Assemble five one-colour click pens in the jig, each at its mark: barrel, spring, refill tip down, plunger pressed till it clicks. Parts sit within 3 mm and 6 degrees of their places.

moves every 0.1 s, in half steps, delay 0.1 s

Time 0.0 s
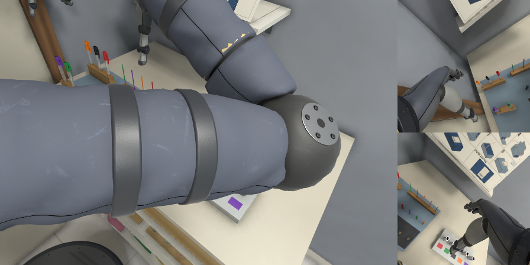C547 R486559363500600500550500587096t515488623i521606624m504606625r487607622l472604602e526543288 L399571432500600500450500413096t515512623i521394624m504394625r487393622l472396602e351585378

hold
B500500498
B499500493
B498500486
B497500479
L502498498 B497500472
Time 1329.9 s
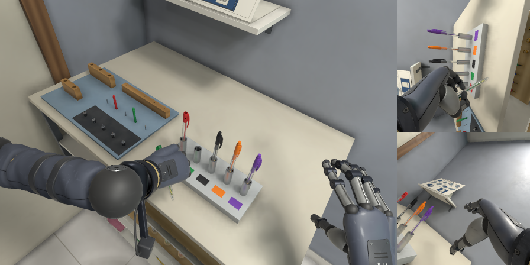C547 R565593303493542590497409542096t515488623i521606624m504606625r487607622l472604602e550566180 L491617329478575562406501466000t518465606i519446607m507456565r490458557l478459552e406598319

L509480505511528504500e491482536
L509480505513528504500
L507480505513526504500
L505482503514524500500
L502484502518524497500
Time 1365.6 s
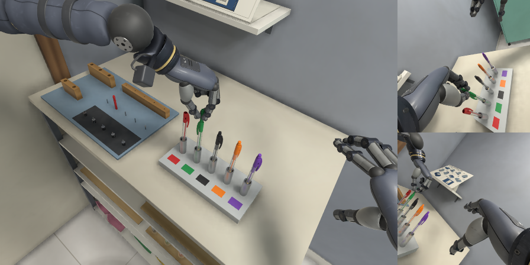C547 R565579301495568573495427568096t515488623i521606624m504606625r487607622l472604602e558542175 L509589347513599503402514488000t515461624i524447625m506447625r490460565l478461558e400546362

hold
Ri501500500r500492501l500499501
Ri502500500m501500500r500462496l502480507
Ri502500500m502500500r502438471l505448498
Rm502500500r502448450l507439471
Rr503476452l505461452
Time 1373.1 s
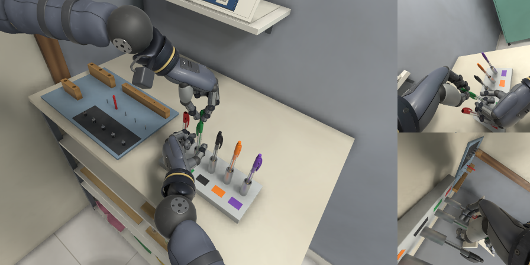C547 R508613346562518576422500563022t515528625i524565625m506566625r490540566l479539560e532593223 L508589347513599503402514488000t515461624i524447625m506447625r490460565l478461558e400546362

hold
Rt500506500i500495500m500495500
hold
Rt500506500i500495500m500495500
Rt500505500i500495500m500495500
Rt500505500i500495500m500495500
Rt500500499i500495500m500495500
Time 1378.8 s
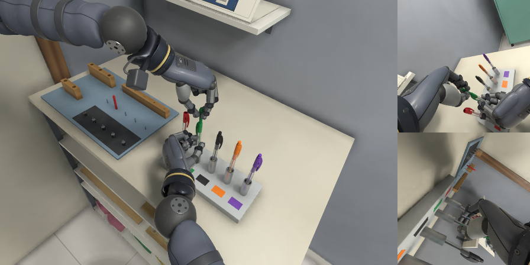C547 R508613346562518576422500563007t515536625i523557625m506558626r490541561l478540555e532593223 L508588347518598506402518489000t515461624i524447625m506447625r490460565l478461558e398547362

hold
L500500500
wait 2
L500500500
hold
L500502500
hold
L500502500
L500504500
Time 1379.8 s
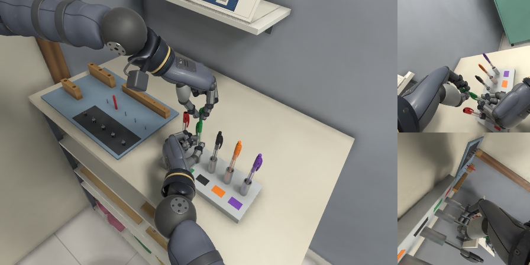C547 R508613346562518576422500563007t515536625i523557625m506558626r490541561l478540555e532593223 L508588347518598506402518489000t515461624i524447625m506447625r490460565l478461558e398547362

L500504500
L500504500
L500504500
L500504500
hold
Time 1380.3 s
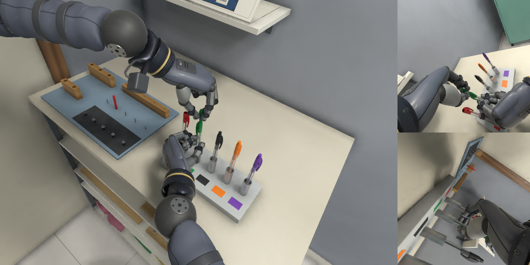C547 R508613346562518576422500563007t515536625i523557625m506558626r490541561l478540555e532593223 L508589347518598506402518489000t515461624i524447625m506447625r490460565l478461558e398548362

L500502500
hold
hold
L500502500498500502500
L502504502495500505500
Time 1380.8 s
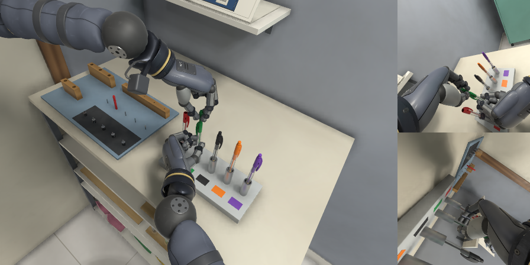C547 R508613346562518576422500563007t515536625i523557625m506558626r490541561l478540555e532593223 L508590348518598506402518489000t515461624i524447625m506447625r490460565l478461558e398548362

L502504502
L500502500498500502500i500501500
Lt500501500i500499500m500498500
L500498500t500505500i500494500m500493500r500500501l501500501
Lt500508500i500490500m500490500
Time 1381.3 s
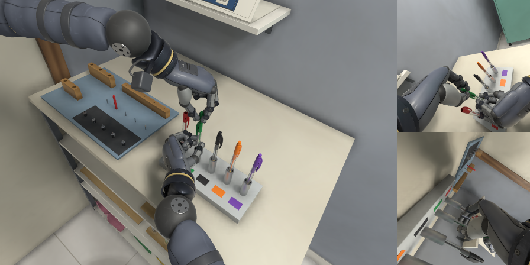C547 R508613346562518576422500563007t515536625i523557625m506558626r490541561l478540555e532593223 L508591348515599504402515488001t515462624i524446625m506446625r490460565l478461558e399547362

hold
hold
hold
hold
hold
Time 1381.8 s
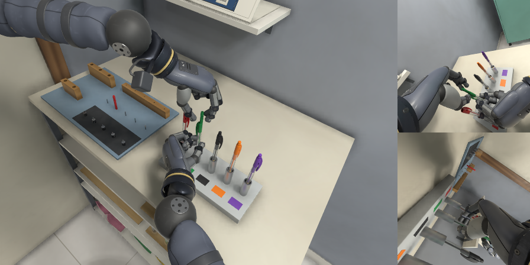C547 R508613346562518576422500563007t515536625i523557625m506558626r490541561l478540555e532593223 L508591348515599504402515488017t515469624i524437625m506437625r490460566l479461559e399547362

hold
Lt500496500i500505500m500504500
hold
Li500505500m500504500
Lt500497500i500506500m500504500
Li500505500m500504500
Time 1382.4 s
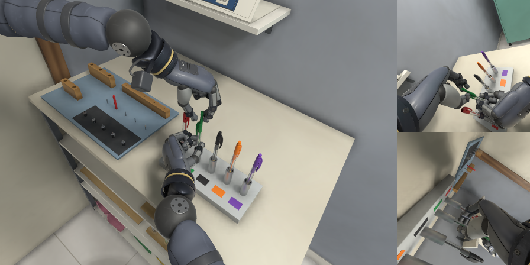C547 R508613346562518576422500563007t515536625i523557625m506558626r490541561l478540555e532593223 L508591348515599504402515488009t516466624i524442626m506441625r490460566l479461559e399547362

Lt499497500i500506499m500505500
Lt499497500m500505500
Lt500497500i500503500m500505500
Lt500500501i499501500m501500500
Lt500501500i499500500m500499500
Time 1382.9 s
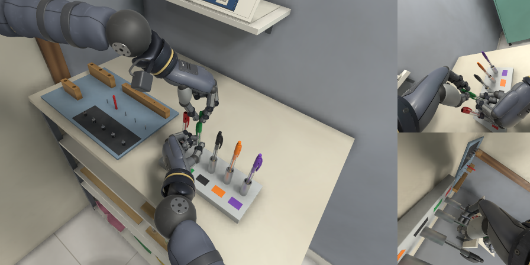C547 R508613346562518576422500563007t515536625i523557625m506558626r490541561l478540555e532593223 L508591348515599504402515488000t515462624i524448625m506448626r490460566l479461559e399547362

Lt500498500i499502500m500501500r500500499l500500499
hold
hold
Lt500498499
hold
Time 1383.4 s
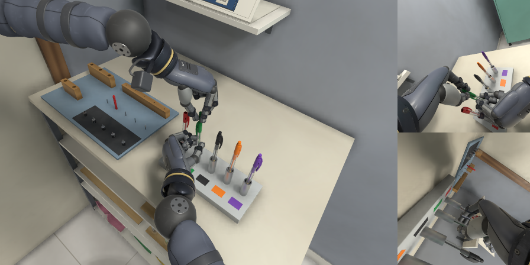C547 R508613346562518576422500563006t515536625i523557625m506558626r490541561l478540555e532593223 L508591348515599504402515488000t515463625i524449626m506448626r490460565l479461558e399547362

hold
Lm500501499
L498500498
L498500498498500502500
hold
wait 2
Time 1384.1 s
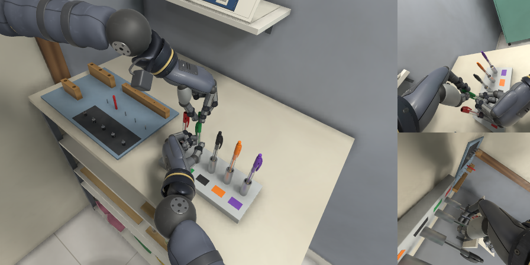C547 R508613346562518576422500563006t515536625i523557625m506558626r490541561l478540555e532593223 L508591347514599503402514488000t515463624i524449626m506448625r490460565l479461558e399547362

hold
L500500500500496500500
L500500500500492500500
L500500498498488500500
L500500498500484500500e506502499
L500500498500480500500
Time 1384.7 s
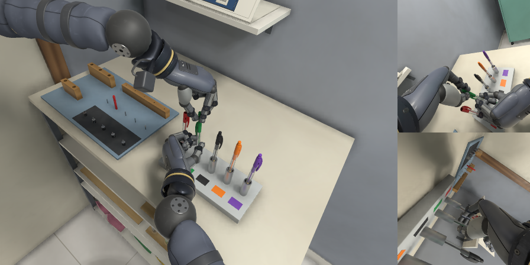C547 R508613346562518576422500563006t515536625i523557625m506558626r490541561l478540555e532593223 L508591347514599503403514481000t515463624i524449626m506448625r490460565l479461558e400548362

L502500498500476500500
L502500498500476500500
L500500498500476500500
L500500498500476500500
L502500498500478502500
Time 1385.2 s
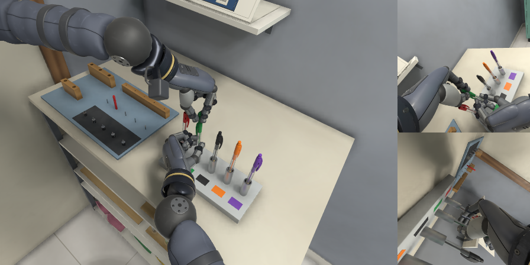C547 R508613346562518576422500563006t515536625i523557625m506558626r490541561l478540555e532593223 L508591347513599506408514463000t515463624i524449626m506448625r490460565l479461558e402550361

L500500500500482502500
L500498500500484500500
L500498498500490500500
L500500498500494500500
L500500500
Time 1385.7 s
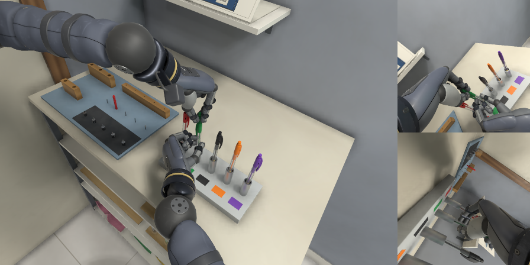C547 R508613346562518576422500563006t515536625i523557625m506558626r490541561l478540555e532593223 L508591347511599508415514449000t515463624i524449626m506448625r490460565l479461558e406552360

hold
hold
Lt500498500i501498501m500500499
L500500500t500502500i501493501m500496500
Lt500506500i500490500m500491500r500500501l500500501
Lt500507499i500489499m500490500
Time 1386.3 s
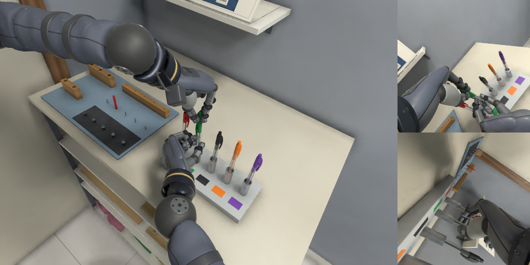C547 R508613346562518576422500563006t515536625i523557625m506558626r490541561l478540555e532593223 L508591347511599508416514448002t515464625i524447627m506445625r490460565l479461558e406553360

Lt500505500i500493499l500500501
Li500495499
Li500498500
hold
hold
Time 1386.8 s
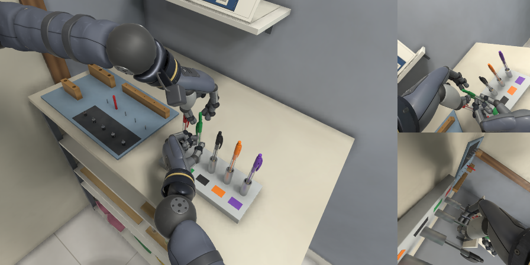C547 R508613346562518576422500563006t515536625i523557625m506558626r490541561l478540555e532593223 L508591347511599508416514448018t515470625i524437626m506437625r490460566l479461559e406553360

hold
L500498500500510500500
L500496500500520500500
L498496502500528500500e479484507
L498500502500532500500
L498502502500534500500
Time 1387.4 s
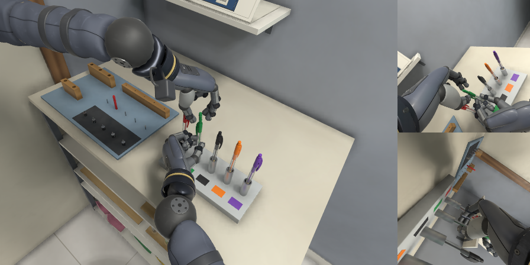C547 R508613346562518576422500563006t515536625i523557625m506558626r490541561l478540555e532593223 L508590347512599506407513465018t515470625i524437626m506437625r490460566l479461559e403550361

L498500500500534498500
L500498500500530498500
L500500502500524500500e491482505
L500500502500514500500
hold
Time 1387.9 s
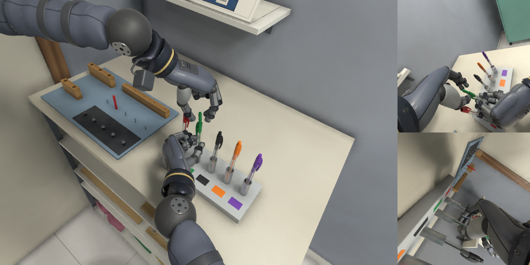C547 R508613346562518576422500563006t515536625i523557625m506558626r490541561l478540555e532593223 L508590347514599503402514487018t515470625i524437626m506437625r490460566l479461559e400547362

hold
Lt500495500i500505500m500504500
Lt500494500i500506500m500505500
Lt500494500i500506500m500505500
Lt500495500i500506500m500505500
Lt500495500i500506500m500505500
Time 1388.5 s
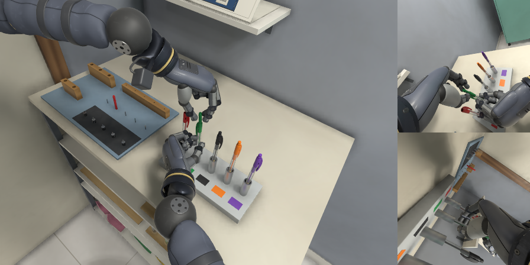C547 R508613346562518576422500563006t515536625i523557625m506558626r490541561l478540555e532593223 L508590347514599503402514488008t515465625i524442626m506441625r490460566l479461559e399546362

Lt500495500i500506500m500505500
Lt500495500m500505500
Lt500499499i499502499m500500499
Li499501499r500500499l500500499
Li499500499
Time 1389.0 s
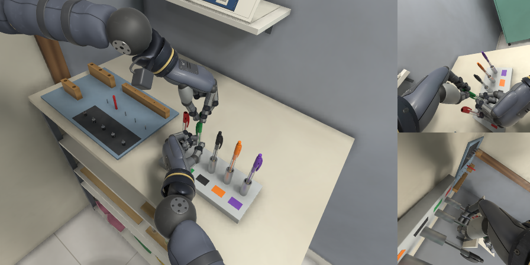C547 R508613346562518576422500563006t515536625i523557625m506558626r490541561l478540555e532593223 L508590347514599503402514488000t515461625i524449626m506446625r490460566l479461559e399546362

Li501497500
hold
L500496498
L500494498
L500490500
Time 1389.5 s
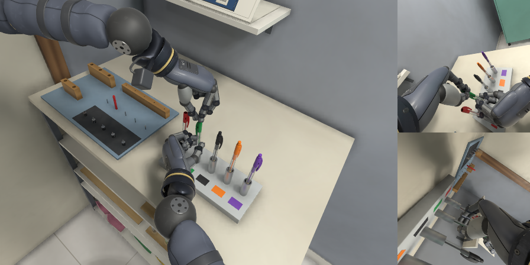C547 R508613346562518576422500563006t515536625i523557625m506558626r490541561l478540555e532593223 L508590347514599503402514488000t515462624i523452625m507444625r490460565l478461558e399546362

L500488500
L498488500
L498488500
L500490500
hold
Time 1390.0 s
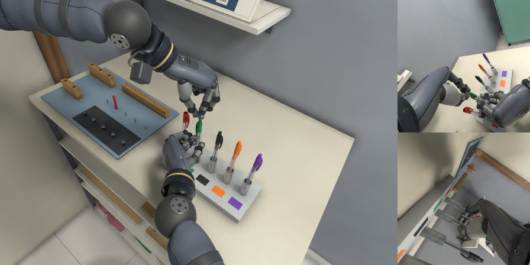C547 R508613346562518576422500563006t515536625i523557625m506558626r490541561l478540555e532593223 L508587347514599503402514488000t515462624i523452625m507444625r490460565l478461558e399545363

hold
hold
Lt500499500i500498501m500501500
Lt499500500i500499500m500501500
Lt500502500i500499500m500498500
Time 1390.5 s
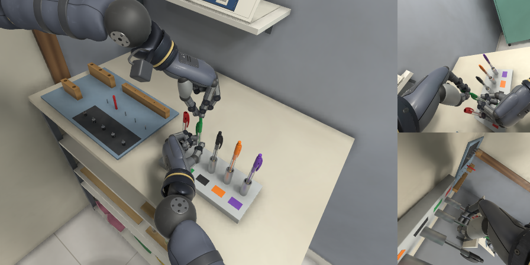C547 R508613346562518576422500563006t515536625i523557625m506558626r490541561l478540555e532593223 L508587347514599503402514488000t515462625i523451625m507444625r490460565l478461558e399545363

Lt500503500i500498501m500497500
Lt500504500i500496501m500495500
Lt500508500i500485502m500492500
Lt500505500i500490500m500495500r500500501l500500501
Li500492499m500498500
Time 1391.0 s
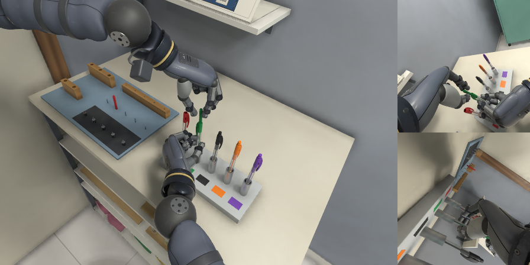C547 R508613346562518576422500563006t515536625i523557625m506558626r490541561l478540555e532593223 L508587347514599503402514488014t514468625i523441627m507437625r490460565l478461558e399545363

hold
hold
hold
hold
L500502498504500501500
L499504494510500503500
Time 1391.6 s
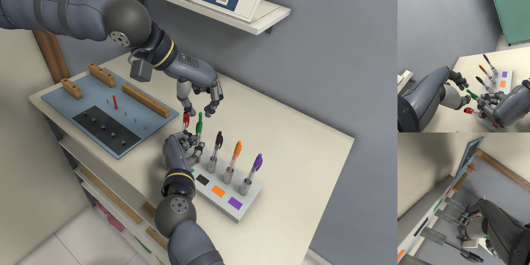C547 R508613346562518576422500563006t515536625i523557625m506558626r490541561l478540555e532593223 L508587347514599503402514488018t514470625i523437625m507436625r490460566l478461559e399545363

L501506492513500504500i501500500
L501508492515500504500
L501508492515500504500
L499506492512498502500
hold
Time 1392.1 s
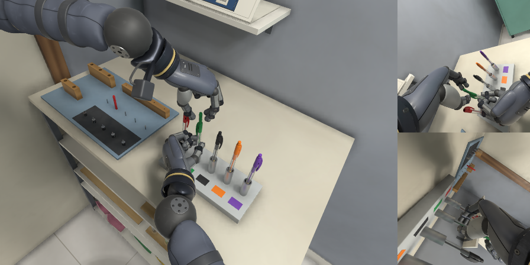C547 R508613346562518576422500563006t515536625i523557625m506558626r490541561l478540555e532593223 L508589346511598515401512489018t514470625i524437625m507436625r490460566l478461559e402545363

hold
L500500500
hold
hold
L500500500
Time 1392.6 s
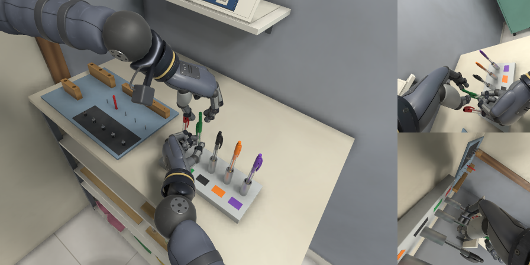C547 R508613346562518576422500563006t515536625i523557625m506558626r490541561l478540555e532593223 L508589346510598517401512489018t514470625i524437625m507436625r490460566l478461559e403546362

Lt501495500i500505500m500504500
Lt501494500m500505500
Lt500494500i500506500m500505500
Lt500495500i500506500m500505500
Lt500495500i500506500m500505500
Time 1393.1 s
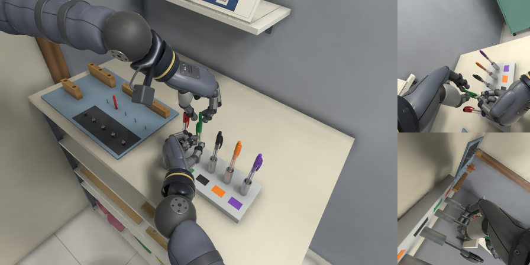C547 R508613346562518576422500563006t515536625i523557625m506558626r490541561l478540555e532593223 L508589346510598517401512489006t515464625i524443626m507442625r490460566l478461559e403546362

L500500500t500495500i499506500m500505500
Li499503500
Lt500499499i499501499m500500499
Li499501499r500500499l501500499
Li500498500
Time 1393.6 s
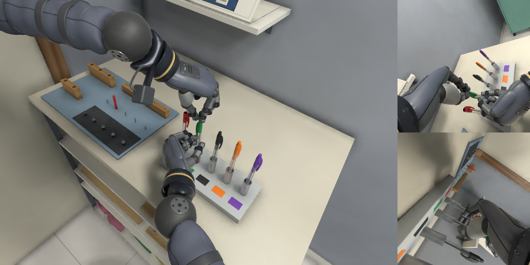C547 R508613346562518576422500563006t515536625i523557625m506558626r490541561l478540555e532593223 L508589346510598517401512489000t515462625i523450626m507445625r490460566l478461559e403546362

Li501496500
hold
L500500500498500502500
L502500502497500505500
L503500504497500505500
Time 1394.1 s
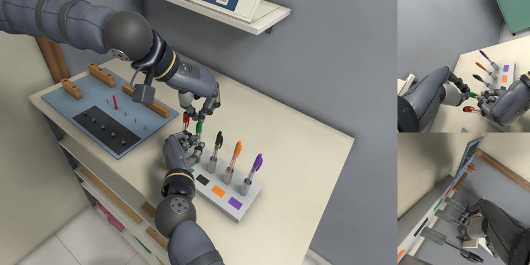C547 R508613346562518576422500563006t515536625i523557625m506558626r490541561l478540555e532593223 L508589346509598516401511489000t515462624i523451625m507444625r490460565l479461558e403545362

L505500503495500507500
L505500503493500507500
L505500503493500507500
L503500504495500505500
L502500502497500505500
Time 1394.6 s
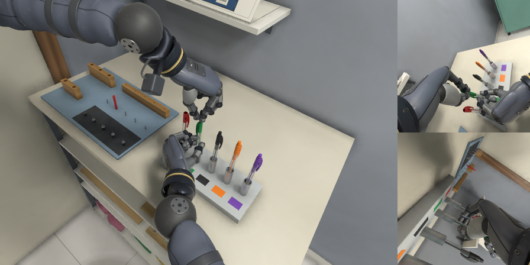C547 R508613346562518576422500563006t515536625i523557625m506558626r490541561l478540555e532593223 L509589347503599511401505489000t515462624i523451625m507444625r490460565l479461558e406544363

hold
L502500500498500502500
hold
hold
hold
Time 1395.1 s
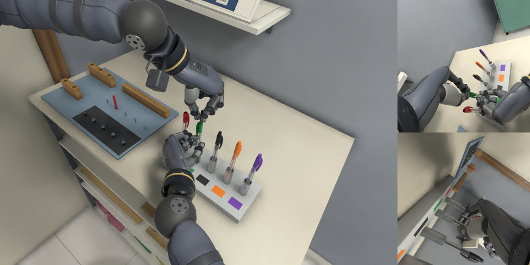C547 R508613346562518576422500563006t515536625i523557625m506557626r490541561l478540555e532593223 L509589347501600509401502488000t515462624i523451625m507444625r490460565l479461558e407543363

hold
L498502500
hold
hold
hold
L498500498498500500500
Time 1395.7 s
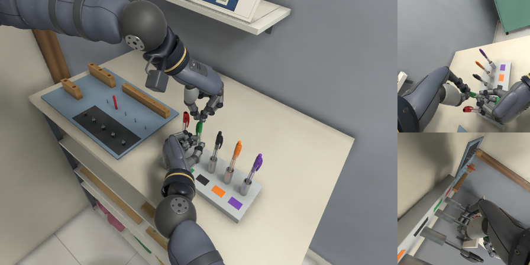C547 R508613346562518576422500563006t515536625i523557625m506557626r490541561l478540555e532593223 L509589347501600509401502488000t515462624i523451625m507444625r490460565l479461558e407543363

hold
L500500500
hold
hold
hold
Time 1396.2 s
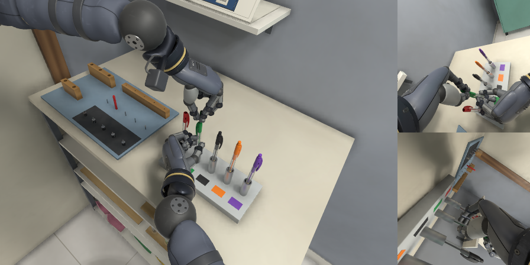C547 R508613346562518576422500563006t515536625i523557625m506557626r490541561l478540555e532593223 L509590347501600508401502488000t515462624i523451625m507444625r490460565l479461558e407543363

hold
L498498498
hold
L498500498
L500500498
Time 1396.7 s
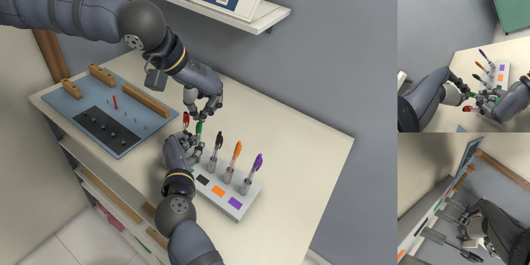C547 R508613346562518576422500563006t515536625i523557625m506557626r490541561l478540555e532593223 L509589347501600508401502488000t515462624i523451625m507444625r490460565l479461558e406543363

hold
hold
L500500502498500502500
L502500502497500505500
L505500503497500505500
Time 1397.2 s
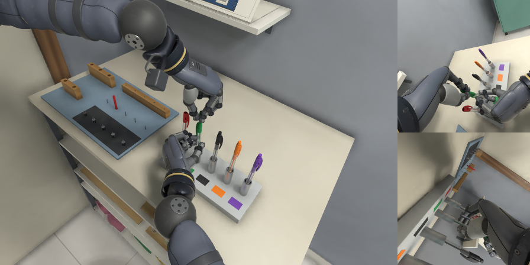C547 R508613346562518576422500563006t515536625i523557625m506557626r490541561l478540555e532593223 L509589347500600507401501488000t515462624i523451625m507444625r490460565l479461558e407543363

L503502504496500503500
L500502502
L498504500
L500506500
L500506500
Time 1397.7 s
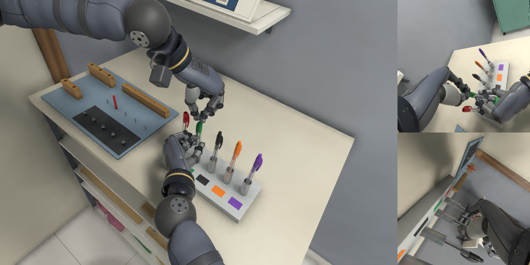C547 R508613346562518576422500563006t515536625i523557625m506557626r490541561l478540555e532593223 L509590347499600506401499488000t515462624i523451625m507444625r490460565l479461558e408543363

L500506498
L500506498
L498506498
L500504500
L500502500
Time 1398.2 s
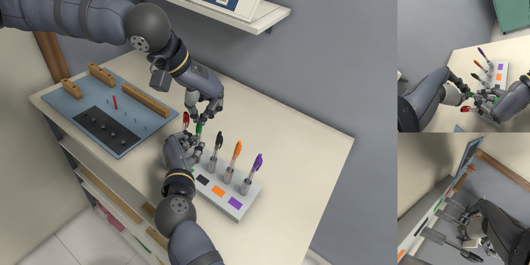C547 R508613346562518576422500563006t515536625i523557625m506557626r490541561l478540555e532593223 L509592347498600506401499488000t515462624i523451625m507444625r490460565l479461558e408544362

hold
hold
Lt500499500i501498501
Lt500501500i500499500m500501500
Rt499505499 Lt500502500i500499500m500498500
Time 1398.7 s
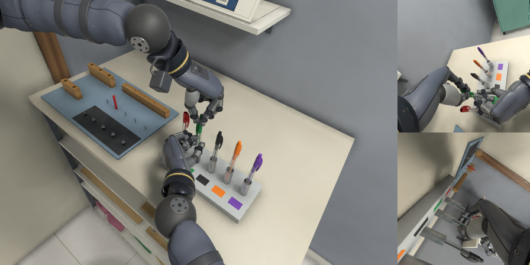C547 R508613346562518576422500563006t515536625i523557625m506557626r490541561l478540555e532593223 L509592347499600506401499488000t515462625i523450626m507444625r490460565l479461558e408544362

Lt500503500i499498500m500497500
Lt500504500i500496501m500495500
Lt500507500i500486502m500492500
Lt500505500i501486501m500495500r500500501l500500501
Li501491500m500498500
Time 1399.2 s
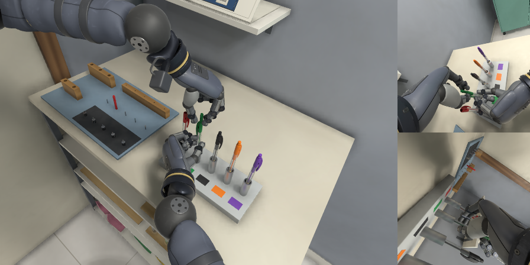C547 R508613346562518576422500563006t514536625i523557625m506557626r490541561l478540555e532593223 L509592347499600506401499488014t515468625i523441627m507437625r490460565l479461558e408544362

Li501498499
Li500501499
hold
Rt501505498
hold
hold
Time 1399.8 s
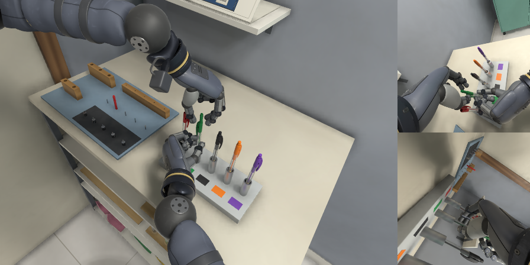C547 R508613346562518576422500563006t515536625i523557625m506557626r490541561l478540555e532593223 L509592347499600506401499488018t515470625i523437626m507437625r490460566l479461559e408544362

hold
L500484500499500496500e496490503
L498470500497500494500e491482505
L498464500495500495500
L498468500495500495500
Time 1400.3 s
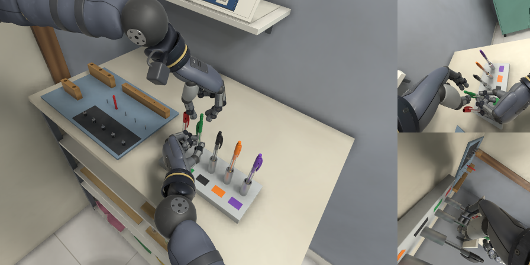C547 R508613346562518576422500563006t515536624i523557625m506557626r490541561l478540555e532593223 L509588347501600504401502488018t515470625i523437626m507437625r490460566l479461559e407542363

L500478500
hold
hold
hold
L498510502
